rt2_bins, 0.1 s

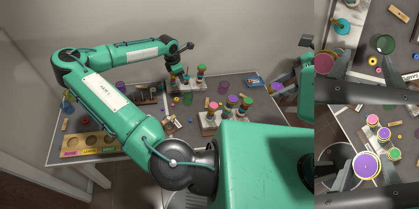R 369 -53 339, 7 49 -87, 99 -13 0, 46. L 573 256 155, 12 -32 -94, -94 -34 0, 54. Base. Camera -59 250 788, 57 13 -81, 15 -99 -4

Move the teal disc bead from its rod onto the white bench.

0 128 128 128 128 128 128 179 143 122 134 132 130 122 129 128 128 128
